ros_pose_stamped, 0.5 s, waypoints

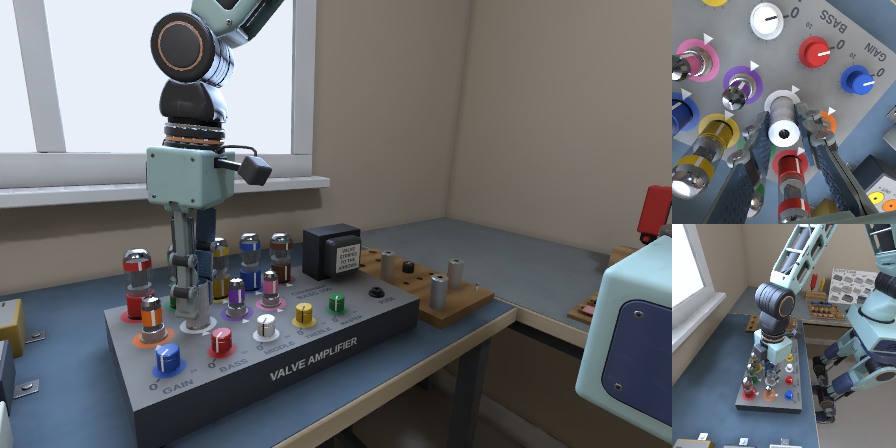R 472 272 97, 3 4 -100, -73 68 1, 27. Base. Camera 51 382 297, 76 -60 -24, -61 -79 5
pose: {position: {x: 0.4719, y: 0.2718, z: 0.0970}, orientation: {x: -0.401, y: 0.916, z: 0.015, w: 0.020}}
gripper: {position: 0.0268}
base: {forward: 0.0000, left: 0.0000, turn_left: 0.000}

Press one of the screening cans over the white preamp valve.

pose: {position: {x: 0.4724, y: 0.2709, z: 0.0995}, orientation: {x: -0.401, y: 0.916, z: 0.014, w: 0.017}}
gripper: {position: 0.0143}
base: {forward: 0.0001, left: -0.0001, turn_left: 0.000}
